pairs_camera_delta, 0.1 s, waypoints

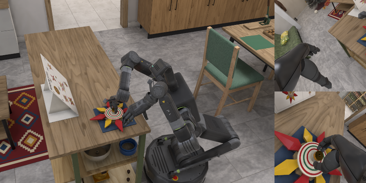R -150 116 1828, -5 77 63, -40 -60 69, 38, tips 15 20 124, 24 73 125, 7 73 125, -10 40 61, -22 40 55. L -9 143 1436, -5 77 63, 98 -10 20, 96, tips 15 12 123, 21 -106 124, 4 -106 125, -13 -107 122, -28 -104 102. Base. Camera 2103, 5 -77 -63

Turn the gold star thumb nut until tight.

R: position x=+0 y=+0 z=+0 rotation rx=+0.4 ry=-6.0 rz=-5.0 grip=+1 thumb thumb_x=+0 thumb_y=+0 thumb_z=+0 index index_x=+0 index_y=+0 index_z=+0 middle middle_x=+0 middle_y=+0 middle_z=+0 ring ring_x=+0 ring_y=+0 ring_z=+1 little little_x=+1 little_y=-1 little_z=+2 | L: position x=+0 y=+0 z=+0 rotation rx=-0.1 ry=+0.0 rz=+0.0 thumb thumb_x=+0 thumb_y=+0 thumb_z=+0 index index_x=+0 index_y=+0 index_z=+0 middle middle_x=+0 middle_y=+0 middle_z=+0 | base forward=+0 left=+0 turn_left=+0.0
